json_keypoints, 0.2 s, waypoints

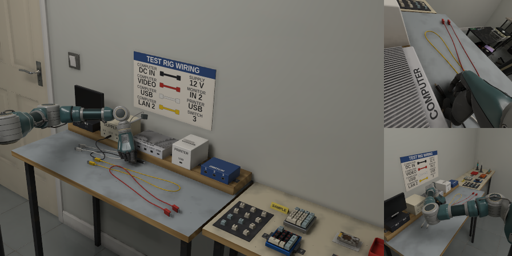R 46 -694 9, 2 -34 -94, -82 54 -21, 9, tips 18 30 106, 18 64 108, 6 43 74, -10 40 66, -22 39 60. Base. Camera -1449 115 903, 74 -55 -39, -58 -81 5
{"arm": {"points": [44.5, -653.6, 121.7, 58.1, -701.9, 11.8, 34.8, -686.5, 5.8], "thumb": [17.8, 30.1, 106.1], "index": [17.6, 64.2, 107.9], "middle": [6.4, 43.3, 73.9], "ring": [-9.8, 40.1, 65.9], "little": [-21.6, 39.3, 59.5]}, "base": [0.0, 0.0, 0.000]}

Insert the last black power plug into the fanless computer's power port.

{"arm": {"points": [43.5, -657.6, 105.3, 57.4, -706.1, -4.6, 33.9, -690.7, -10.6], "thumb": [17.7, 30.1, 106.9], "index": [17.8, 64.4, 107.9], "middle": [6.6, 43.4, 73.3], "ring": [-9.7, 40.3, 65.5], "little": [-20.9, 39.5, 58.8]}, "base": [-0.1, 0.2, 0.000]}
